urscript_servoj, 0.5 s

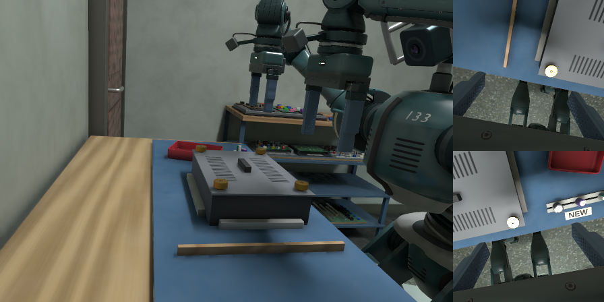R joints 136 37 -104 100 -52 98 -118, 389 -148 192, 0 0 -100, 0 -100 0, 110. L joints 138 41 -107 104 -52 97 -120, 380 168 184, 0 0 -100, 0 -100 0, 110. Torso joints 249. Base. Camera 648 643 272, -22 -94 -24, -97 20 10
servoj([2.3663, 0.6471, -1.8153, 1.7535, -0.9127, 1.7124, -2.0669]) # right
rq_move(0) # right
servoj([2.4112, 0.7131, -1.8745, 1.8194, -0.9079, 1.6897, -2.0927]) # left
rq_move(0) # left
set_torso([0.249])
set_base([0.000, 0.000, 0.0000])

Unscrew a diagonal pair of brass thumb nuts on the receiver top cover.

servoj([2.3619, 0.5997, -1.8517, 1.6792, -0.9134, 1.7051, -1.9041]) # right
rq_move(91) # right
servoj([2.4087, 0.6974, -1.8724, 1.8128, -0.9031, 1.6921, -2.0853]) # left
rq_move(93) # left
